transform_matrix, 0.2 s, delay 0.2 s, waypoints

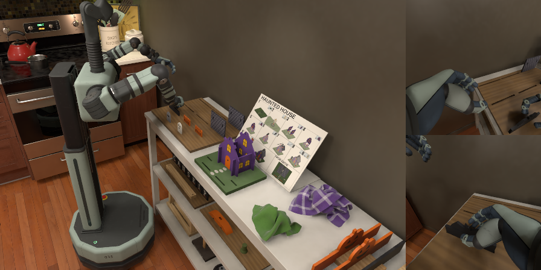R 419 223 69, -29 65 -70, 92 40 -1, 26, tips 13 20 104, 17 59 105, 4 59 105, -10 57 103. L 404 392 202, 30 -64 -71, -91 -42 0, 35, tips 13 -16 105, 18 -63 105, 3 -63 106, -10 -63 103. Base. Camera 350 -1475 943, 12 83 -54, 99 -13 3
right matrix: -0.276 0.916 -0.291 0.419 0.648 0.401 0.648 0.223 0.710 -0.010 -0.704 0.069; gripper: 0.026; thumb: 0.013 0.020 0.104; index: 0.017 0.059 0.105; middle: 0.004 0.059 0.105; ring: -0.010 0.057 0.103
left matrix: 0.301 -0.906 0.298 0.404 -0.640 -0.424 -0.641 0.392 0.707 0.002 -0.707 0.202; gripper: 0.035; thumb: 0.013 -0.016 0.105; index: 0.018 -0.063 0.105; middle: 0.003 -0.063 0.106; ring: -0.010 -0.063 0.103
base: 0.000 0.000 0.000

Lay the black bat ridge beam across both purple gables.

right matrix: -0.277 0.916 -0.289 0.419 0.648 0.400 0.648 0.225 0.710 -0.008 -0.704 0.062; gripper: 0.020; thumb: 0.013 0.022 0.104; index: 0.017 0.055 0.105; middle: 0.004 0.056 0.105; ring: -0.010 0.056 0.103
left matrix: 0.299 -0.908 0.294 0.404 -0.644 -0.419 -0.640 0.391 0.705 0.002 -0.710 0.203; ring: -0.010 -0.063 0.102
